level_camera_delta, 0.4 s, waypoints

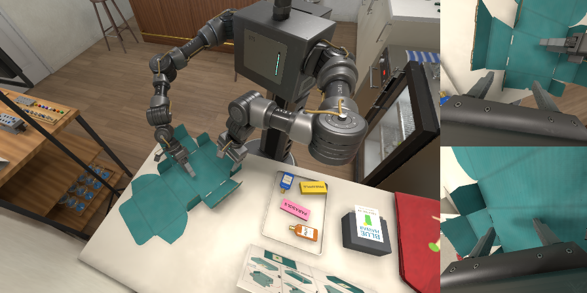R -209 811 463, 39 79 -47, -51 61 61, 79. L -30 680 435, -27 96 0, -63 -18 76, 80. Base. Camera 852, -7 80 59, 100 8 0

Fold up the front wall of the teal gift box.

R499509501500500499501 L552557548478498499500 B500500500
